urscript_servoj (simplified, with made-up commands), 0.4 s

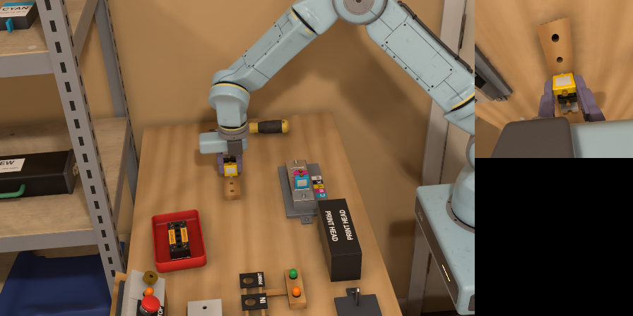R joints 29 41 19 95 -32 55 -106, 586 -149 900, -1 0 -100, 100 0 -1, 28. Torso joints 496. Base. Camera 592 1047 1755, -1 -82 -57, -100 5 -7
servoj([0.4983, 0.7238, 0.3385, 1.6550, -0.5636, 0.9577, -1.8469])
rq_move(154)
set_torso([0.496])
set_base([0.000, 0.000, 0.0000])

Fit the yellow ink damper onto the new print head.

servoj([0.5199, 0.6163, 0.3621, 1.7141, -0.5464, 1.0108, -1.8757])
rq_move(252)
